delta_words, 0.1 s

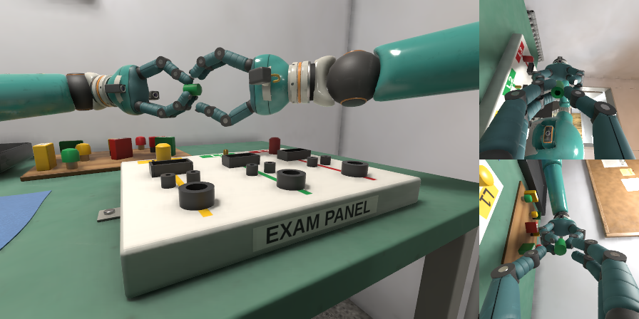R -63 -39 402, -95 3 31, -3 -100 1, 38, tips 0 -29 146, 12 27 147, -12 27 147. L -96 -42 412, 97 0 -26, 0 -100 0, 9, tips 0 14 145, 12 -12 147, -12 -13 146. Base. Head 14 12. Camera 101, 0 20 98, 100 0 0

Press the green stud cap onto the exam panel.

R left 4 away 2 tipaway 0 open 1t500500500i500500500m500500500 L right 0 close 9t500491496i500508497m500508497 B500500500 E499500
